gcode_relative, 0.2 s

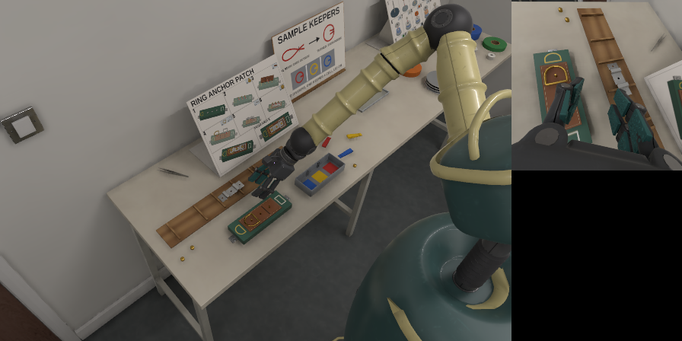R 681 -120 883, 32 52 -79, 84 -54 -1, 54. Camera 68 470 1943, 48 -45 -75, -69 -73 0

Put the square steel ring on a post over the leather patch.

G91 G1 X11.4 Y-19.6 Z-0.1 A-0.1 B0.1 C-6.5 S54.0
